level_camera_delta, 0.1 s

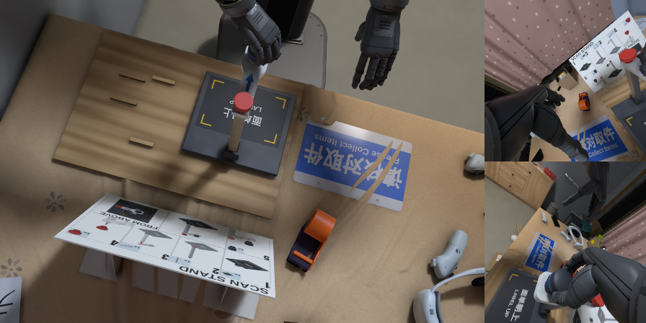R 107 820 498, 0 100 0, 82 0 -57, 34, tips 12 16 104, 17 63 105, 4 62 106, -11 56 102, -23 58 91. L 287 766 447, 0 100 0, 8 0 100, 81, tips 13 10 103, 18 -89 104, 3 -90 105, -11 -90 102, -24 -88 86. Base. Camera 1164, 9 95 30, 100 -9 0

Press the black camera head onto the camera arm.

R500506500500500500485t502524493i499486497m501491497r500500500l500500500 L500500500 B500500500
